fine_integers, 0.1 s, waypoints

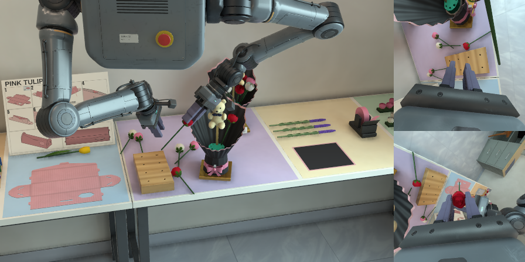R 166 -114 295, -27 66 -70, -72 34 60, 29. L 205 -7 227, 38 -25 -89, -89 17 -43, 22. Base. Camera -1530 -168 1227, 87 1 -50, 2 -100 1
16584,-11367,29512,-13055,25225,11865,2884,20483,-731,22674,-18158,22870,-6639,2160,0,0,0

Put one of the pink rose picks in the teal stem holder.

28644,-14115,33512,-14244,31308,4089,2565,34375,4560,16674,-11882,26859,-3142,2160,19,44,6
